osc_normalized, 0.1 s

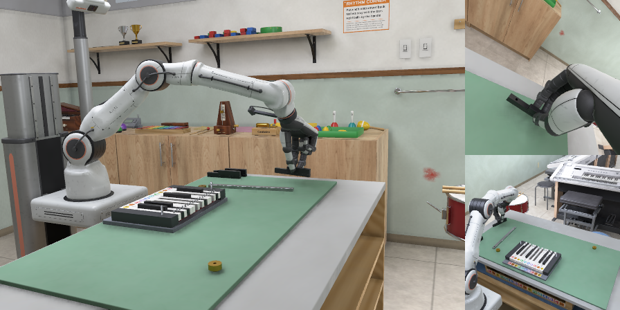R 716 322 71, 0 1 -100, 18 98 1, 7, tips 22 54 176, 34 82 177, 9 82 178, -14 60 79, -31 60 72. Base. Camera 1200 -1173 387, -43 89 -17, 90 43 -4

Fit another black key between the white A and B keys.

[-0.046, -0.102, 0.014, 0.001, -0.006, -0.159, 1.00, 0.000, 0.000, 0.000, 0.000, 0.000, 0.000, 0.000, 0.000, 0.000, 0.000, 0.000, 0.000, 0.000, 0.000, 0.000, 0.000, 0.000, 0.000]
